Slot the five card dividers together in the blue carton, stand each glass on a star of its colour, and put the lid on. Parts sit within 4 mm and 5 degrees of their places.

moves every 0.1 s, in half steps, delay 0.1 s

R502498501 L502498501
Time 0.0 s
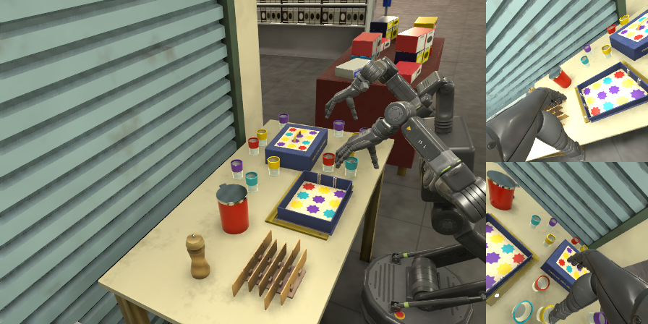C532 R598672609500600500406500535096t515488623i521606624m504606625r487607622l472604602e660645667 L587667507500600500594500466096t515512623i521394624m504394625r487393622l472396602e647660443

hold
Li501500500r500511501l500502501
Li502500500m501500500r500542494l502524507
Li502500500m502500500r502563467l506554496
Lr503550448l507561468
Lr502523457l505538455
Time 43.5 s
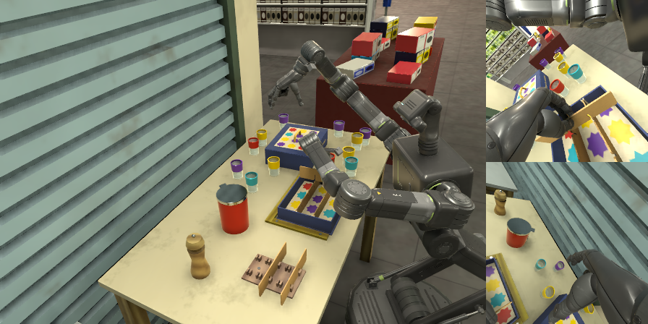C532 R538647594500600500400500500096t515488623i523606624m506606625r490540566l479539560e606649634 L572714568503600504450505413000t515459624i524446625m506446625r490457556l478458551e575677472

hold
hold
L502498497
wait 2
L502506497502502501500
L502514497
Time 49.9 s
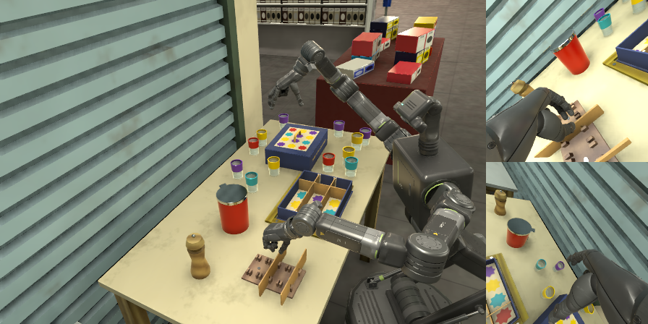C532 R538647593500600500400500500096t515488623i523606624m506606625r490540566l479539560e606650634 L514722466496600504584506445010t515466625i524441626m506440625r490460566l478461560e604679412

L490516482
hold
hold
hold
hold
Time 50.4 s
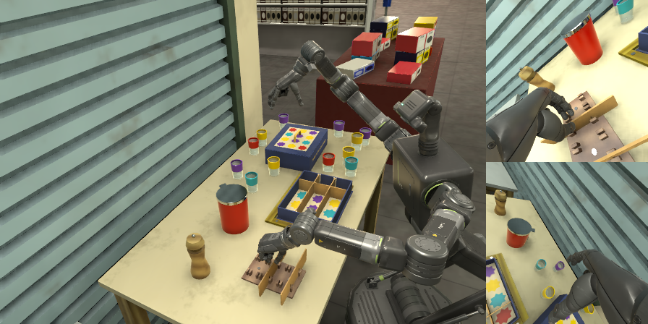C532 R538647593500600500400500500096t515488623i523606624m506606625r490540566l479539560e606650634 L512725462496600503587505451010t515466625i524441626m506440625r490460566l478461560e604679412

hold
hold
L502496504
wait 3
L502508501
L503518502499498502500
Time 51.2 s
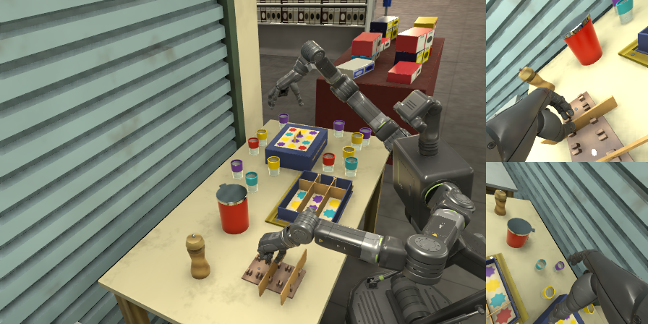C532 R538647593500600500400500500096t515488623i523606624m506606625r490540566l479539560e606650634 L512725462496600503587505450010t515466625i524441626m506440625r490460566l478461560e604679412

L503524502
L502518501
L501512498e500502500
Le499496502
hold
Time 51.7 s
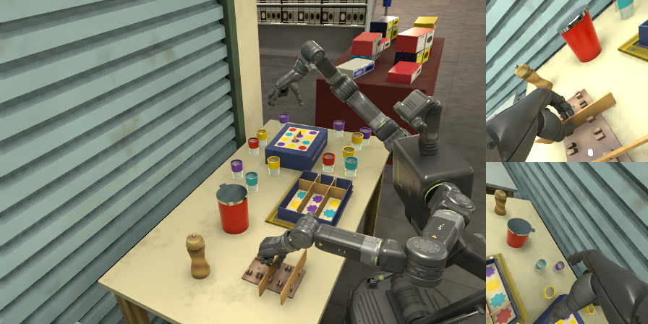C532 R538647593500600500400500500096t515488623i523606624m506606625r490540566l479539560e606650634 L512729462495600502587505451010t515466625i524441626m506440625r490460566l478461560e604681412

Lt500496500i499504500m500503500
Lt500494500i499506500m500505500
Li500506500m500505500
Lt500494500i500506500m500505500
Lt500499500i500502500m500505500
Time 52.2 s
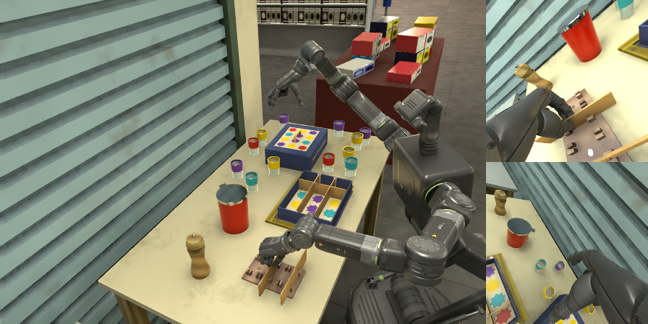C532 R538647593500600500400500500096t515488623i523606624m506606625r490540566l479539560e607649634 L512729462495600502587505451001t515461625i524445626m506445625r490460566l478461560e604680412

Lt501492497i499504498m500502498l501500499
Lt502485494i498507496m499504496r500500497l501500497
L502498501t502478491i498507496m499505496
Lt502480492r500500497l501500497
Lt502482493i498510496m500507497r500500497l501499497
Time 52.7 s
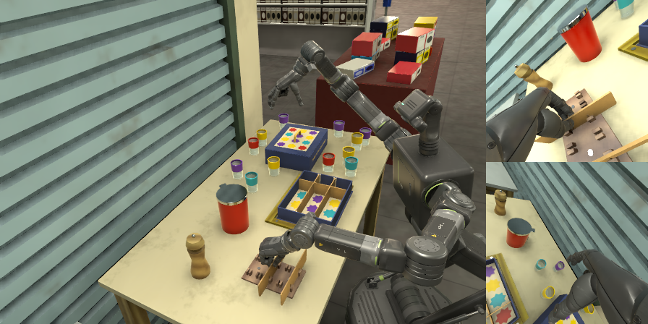C532 R538647593500600500400500500096t515488623i523606624m506606625r490540566l479539560e607649634 L512730462495600502587505451000t515459624i524446626m506446624r490460563l479461557e604680412

Lm500508497
Lr500500497l500500498
Lr500499497l500500498
hold
L502486501
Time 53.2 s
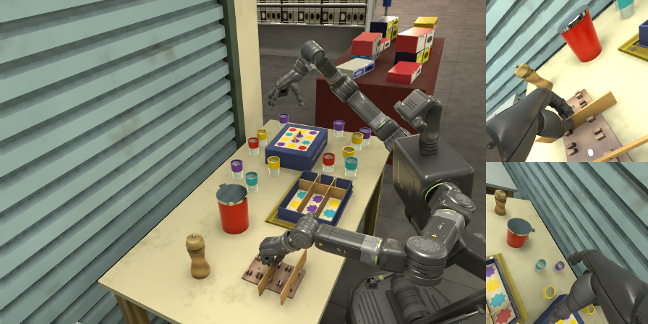C532 R538647593500600500400500500096t515488623i523606624m506606625r490540566l479539560e607649634 L512729462495600502587505451000t515459624i525447626m507446625r490459559l479461553e604680412

L502464501500502500500r500499498l500499498
L502440501
L504422500
L506418506500508500500t502482493r499499499l500499499
L508422510500522500500e493474515
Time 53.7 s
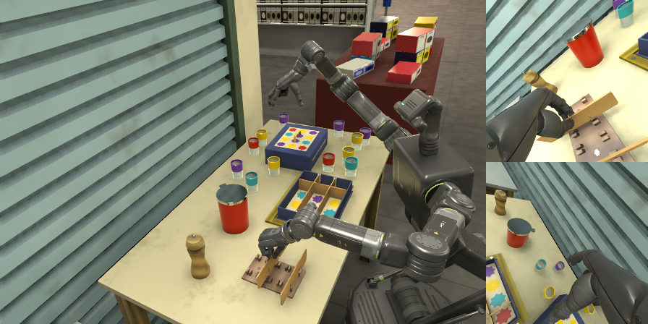C532 R538647593500600500400500500096t515488623i523606624m506606625r490540566l479539560e607649634 L512718462495600503587505450000t515459624i525447626m507446625r490458557l478459551e604678413

L519442531500532500500e489484514
L535464557500538500500e491492511
L546486581500540500500e489500510
L551494588500540500500e488498511
L552498587500540500500
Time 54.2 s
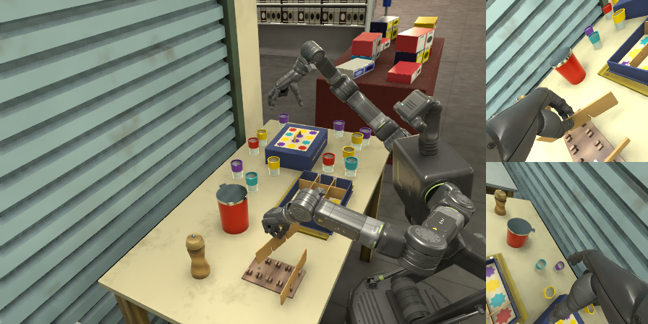C532 R538647593500600500400500500096t515488623i523606624m506606625r490540566l479539560e606649634 L520708477496600504567505426000t515459624i525447626m507446625r490457556l478459551e602674416

L552500587500542500500
L550500586501542498500
L550500586501540498500
L552500587500540500500e473498528
L552500587500540500500e473496532
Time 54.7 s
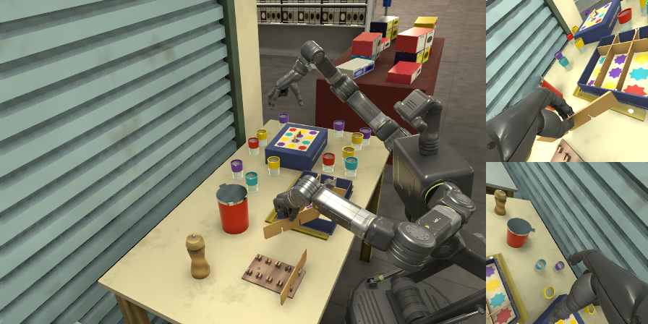C532 R538647593500600500400500500096t515488623i523606624m506606625r490540566l479539560e606649634 L531709495498600505541505409000t515459624i525447626m507446625r490457556l478459551e598675419

L550500586500540500500e469496538
L551498588501542498500
L552500587501542498500
L550500586500542500500t503482493i496511495
L550500586502540501500e464498558
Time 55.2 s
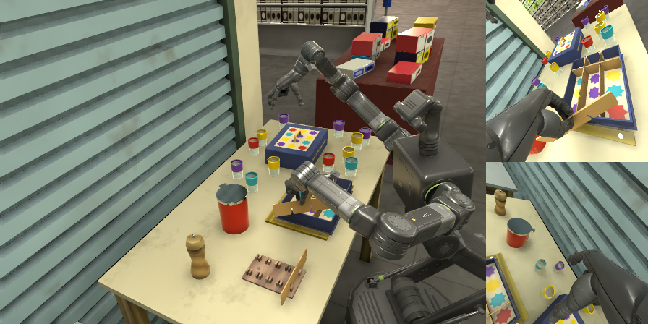C532 R538647593500600500400500500096t515488623i523606624m506606625r490540566l479539560e606650634 L545709519500600505503505400000t515459624i524447626m507446625r490457556l478459551e588675431

L552500587500540500500
L550498586500540500500
L550498586500542500500
L552500587503542499500
L552504587503540499500e471502584
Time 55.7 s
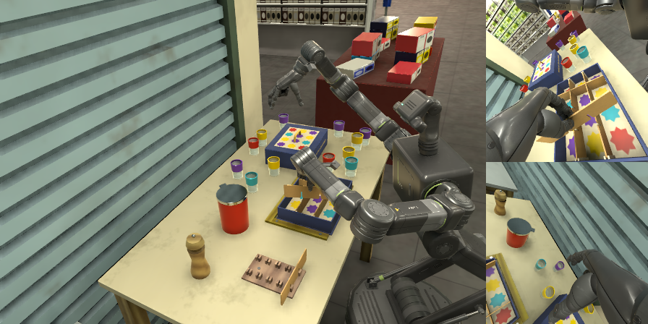C532 R538647593500600500400500500096t515488623i523606624m506606625r490540566l479539560e606650634 L555709538501600505472505404000t515459624i523447626m507446625r490457556l478459551e582675445

L547510576500534500500e479502574
L534518552500526500500
L521520527500516500500
L509512508
hold
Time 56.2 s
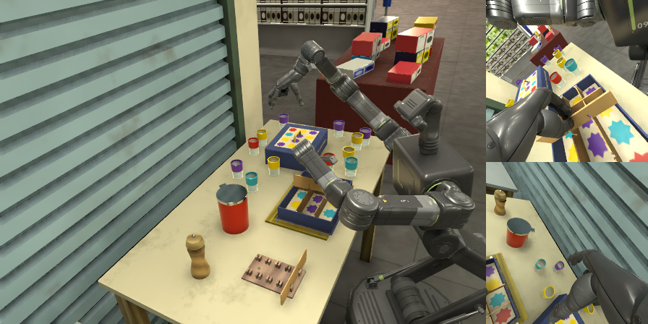C532 R538647594500600500400500500096t515488623i523606624m506606625r490540566l479539560e607649634 L564713552503600504451505413000t515459624i523447626m507446625r490457556l478459551e577677460

L501498498i498510496
hold
L503498499502500501500
L500504496507498504500
L500508493511494509500
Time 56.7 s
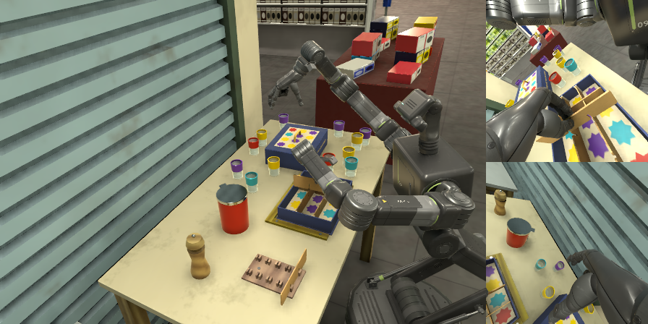C532 R538647594500600500400500500096t515488623i523606624m506606625r490540566l479539560e607649634 L564713553502600506451506413000t515459624i523447626m507446625r490457556l478459551e577678459

L500508493
hold
hold
L503498499
hold
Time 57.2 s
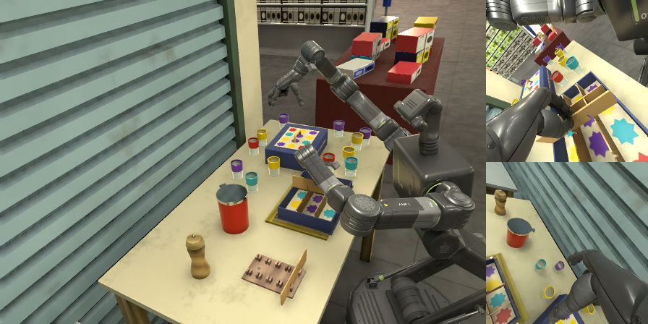C532 R538647594500600500400500500096t515488623i523606624m506606625r490540566l479539560e607649634 L563715552499600509453507412000t515459624i523447626m507446625r490457556l478459551e577679456

hold
hold
L503498495
L503498495
hold
L502498497
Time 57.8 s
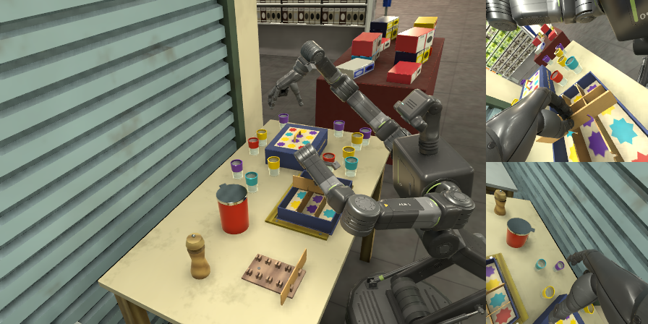C532 R538647594500600500400500500096t515488623i523606624m506606625r490540566l479539560e607649634 L564715552499600509453507412000t515459624i523447626m507446625r490457556l478459551e577679456

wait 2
L503506499
L502512501503500499500
L502516501
L501514498
L501510498
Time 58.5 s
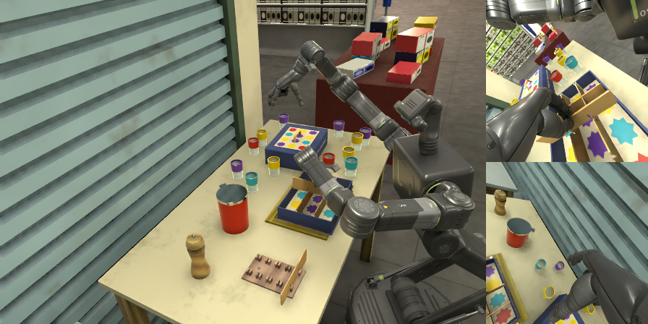C532 R538647594500600500400500500096t515488623i523606624m506606625r490540566l479539560e607649634 L564717552499599510453509412000t515459624i523447626m507446625r490457556l478459551e577681456

hold
hold
hold
L501508498
L501522498499502502500
L504530498e497510501
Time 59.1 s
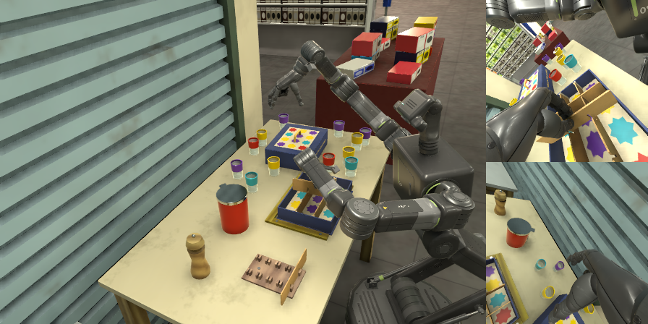C532 R538647594500600500400500500096t515488623i523606624m506606625r490540566l479539560e607649634 L563719552499599510453509412000t515459624i523447626m507446625r490457556l478459551e577682456

L504532498e497510501
L501532498e498514499
L501530498e498516499
L502530497
L502526497t502487496i499507497m499506497
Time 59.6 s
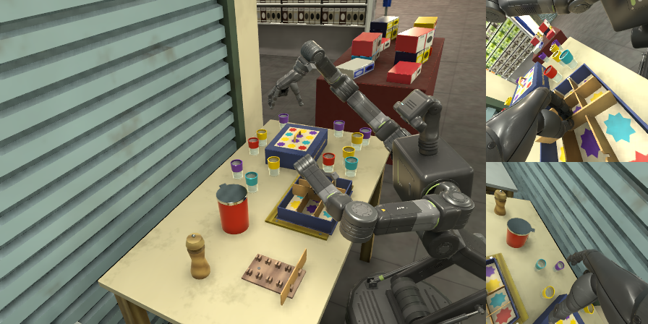C532 R538647593500600500400500500096t515488623i523606624m506606625r490540566l479539560e607649634 L563727552498600510452508413000t515459624i523447626m507446625r490457556l478459551e576685455

L501516498t501496499i500503499m500502499
Lt500501500i500499500m500499500
L503498499i499499500
L504496498t500501500i499498500m500498500
L501494498t500502500i500498500m500497500
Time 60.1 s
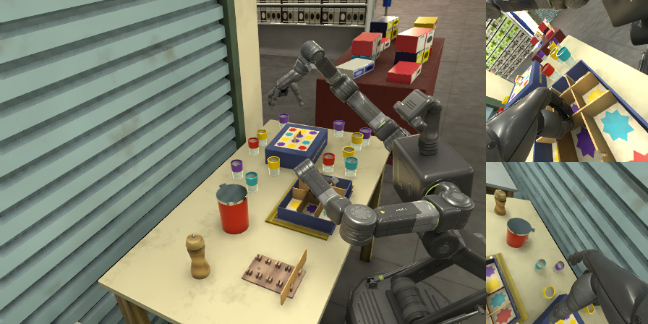C532 R538647594500600500400500500096t515488623i523606624m506606625r490540566l479539560e606650634 L563730552498600510452508413002t515462625i523445626m507445625r490457556l478459551e576687455

L501492498t500504500i500495500m500496500r500501501l500501501
Lr500503503l501502503
Li500497500r500502506l501502505
hold
Lr500500503
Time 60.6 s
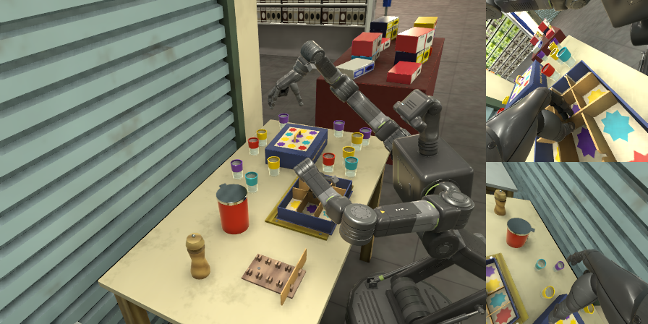C532 R538647594500600500400500500096t515488623i523606624m506606625r490540566l479539560e606650634 L563730552498600510452508413010t515466625i523440626m507441625r490460561l479461555e576687455

Lr500500502l500499503
L500484496r500500502
L501458491501500498500r500500502l500500503
L495440478501492498500r500500502
L489442458499482497500r500500502e515464465
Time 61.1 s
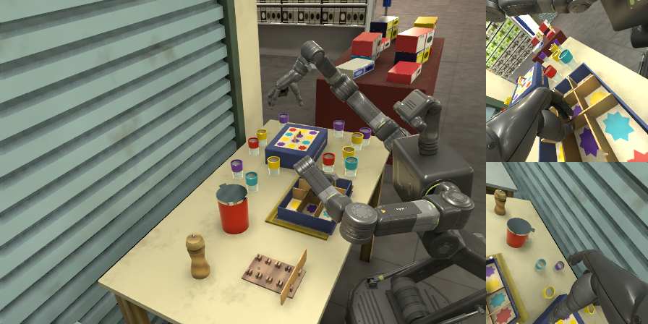C532 R538647594500600500400500500096t515488623i523606624m506606625r490540566l479539560e606650634 L563725551499599510452508413010t515466625i523440626m507440625r490460564l478461559e576685455

L481456436498470499500
L474476420499464497500
L472492409501460498500
L470498405501458498500e544492414
L470498405498458499500
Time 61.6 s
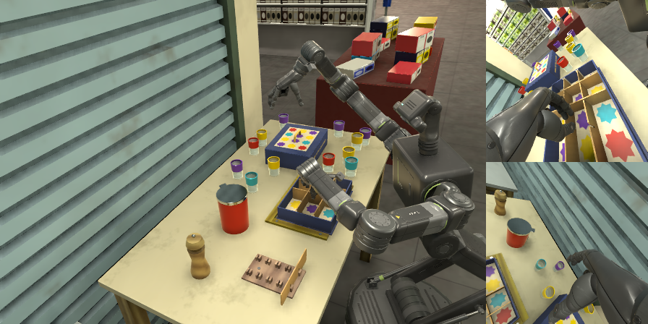C532 R538647593500600500400500500096t515488623i523606624m506606625r490540566l479539560e606650634 L556718532498600509481509402010t515466625i523440626m507440625r490460566l478461559e585680436

L470496405498458499500
L471498406498458499500
L470500405499458497500
L470498405499458497500e553496441
L470498405499458497500e551496449
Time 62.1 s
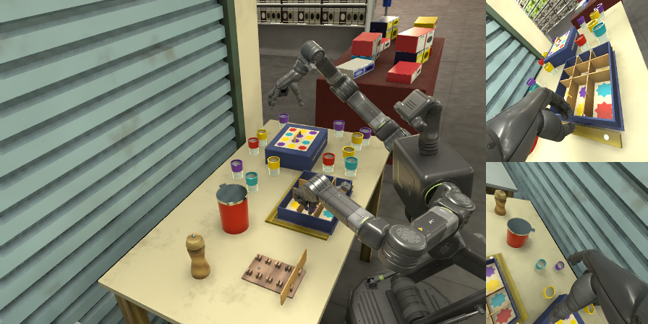C532 R538647593500600500400500500096t515488623i523606624m506606625r490540566l479539560e606650634 L548718509497600508517508402010t515466625i523440626m507440625r490460566l478461559e597679419

L470496405498458499500e550496454
L470498408498458499500e546500460
L468498407498458499500e544504464
L468496407498458499500e541502469
L468500407498458499500e540504471
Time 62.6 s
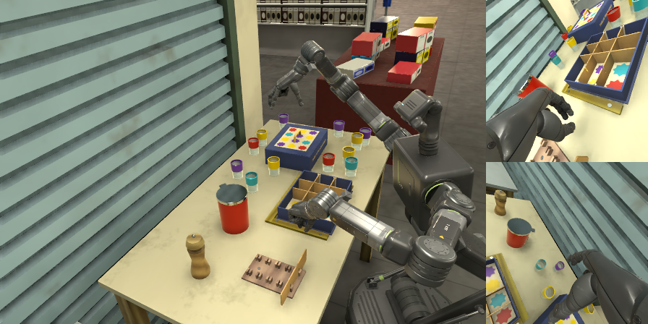C532 R538647593500600500400500500096t515488623i523606624m506606625r490540566l479539560e606650634 L541718488496600506548507412010t515466625i523440626m507440625r490460566l478461559e607679410

L470498408498458499500e536502476
L468498407499458497500e534502479
L470498408499458497500
L471502411498458499500
L471508414498458499500
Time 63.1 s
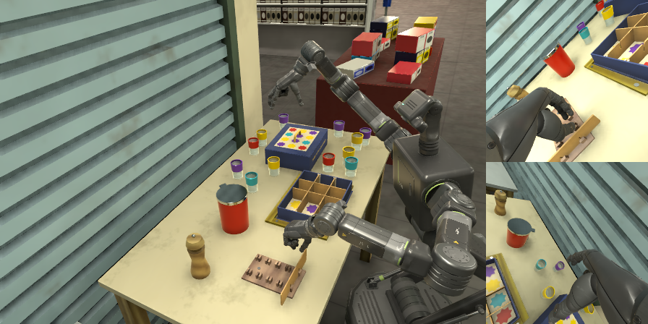C532 R538647593500600500400500500096t515488623i523606624m506606625r490540566l479539560e606650634 L533718465496600504575506435010t515466625i523440626m507440625r490460566l478461559e616680404

L477518431498466499500
L487530457498480499500
L494528480
L499516494
hold
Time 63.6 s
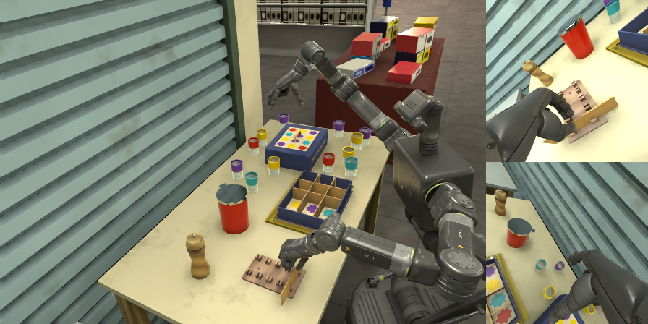C532 R538647593500600500400500500096t515488623i523606624m506606625r490540566l479539560e606650634 L528724453496600503587504451010t515466625i523440626m507440625r490460566l478461559e619683402

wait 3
L502496501
L501496503
L501494506
hold
hold
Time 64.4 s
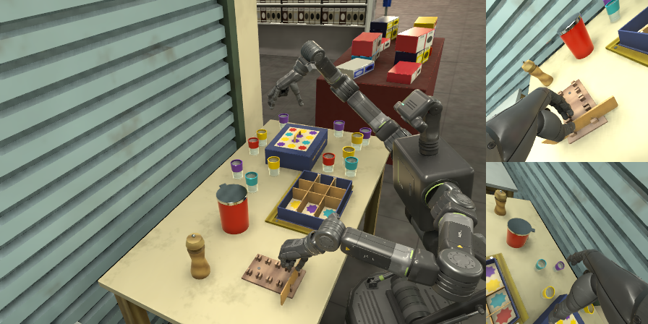C532 R538647593500600500400500500096t515488623i523606624m506606625r490540566l479539560e606649634 L528724453496600502587504451010t515466625i523440626m507440625r490460566l478461559e619683402

hold
L502510501502500501500
L503522499501500503500
L503528499e505504496
L503522499
L503512502
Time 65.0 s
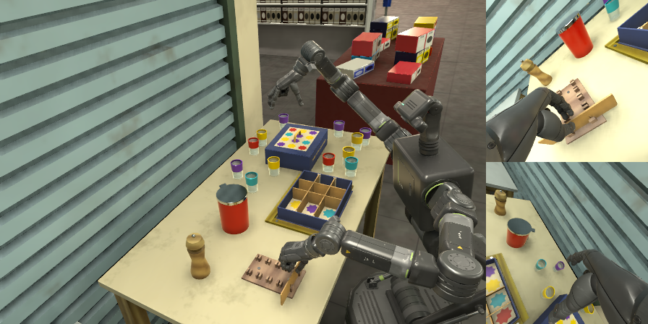C532 R538647593500600500400500500096t515488623i523606624m506606625r490540566l479539560e606650634 L528728453495600502587505450010t515466625i523440626m507440625r490460566l478461559e619684401

L503504502
hold
Lt500496500i501504500m500503500
Lt500494500i501506500m500505500
Lt500494500i500506500m500505500
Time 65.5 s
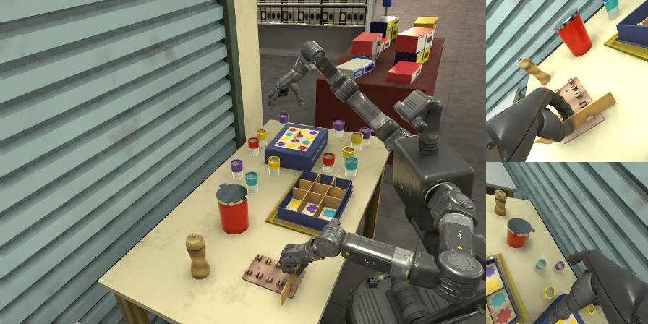C532 R538647593500600500400500500096t515488623i523606624m506606625r490540566l479539560e606650634 L528730453495600503587506450009t515465625i523441626m507441625r490460566l478461559e620684401

Lt500494500i500507500m500505500
Lt500497499i499502499m499501500
Lt501491497i499505498m499503498r500500499l501500499
Lt502484493i498507496m499506496r500500497l501500497
Lt502481492i498509496m499508495
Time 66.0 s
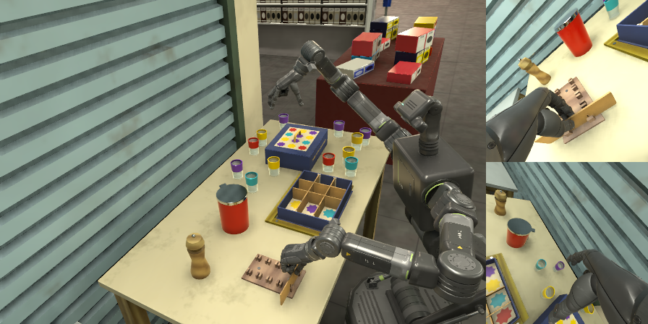C532 R538647593500600500400500500096t515488623i523606624m506606625r490540566l479539560e606650634 L528729453495600503587506451000t515461625i524446626m506445626r490460566l478461559e620684401

Lm500507496r500500497
Lm500508496r500500497l501499498
L502484501l501499498
L502464501r500500497l500500498
L502438501r500499497l500500498
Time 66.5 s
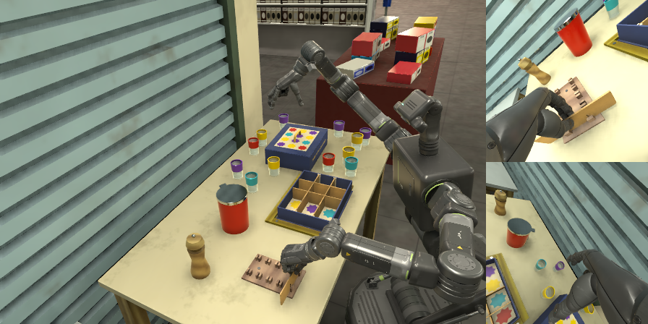C532 R538647593500600500400500500096t515488623i523606624m506606625r490540566l479539560e606650634 L528729453495600503587505451000t515459624i524446625m507446625r490460561l479460555e620684401

L502422501
L502418504500508500500r500499498l500499498
L503424507501520498500
L508444524500532500500e482480514
L518464551500538500500r500499499l500499499e479484515
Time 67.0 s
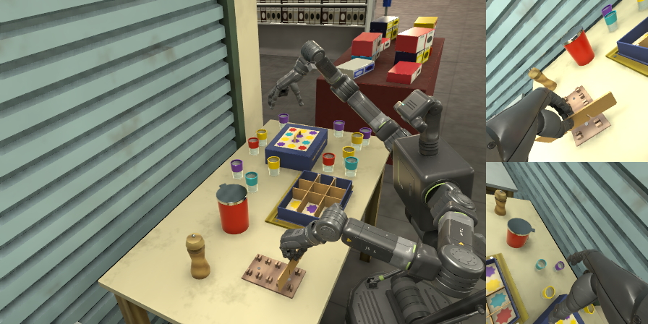C532 R538647593500600500400500500096t515488623i523606624m506606625r490540566l479539560e606650634 L529711454496600503582505444000t515459624i524446625m507446625r490459557l478459552e617679403

L524482574500540500500e475486517
L528492584500542500500
L528498584500542500500r499499499
L528500584500542500500
L527498581500540500500
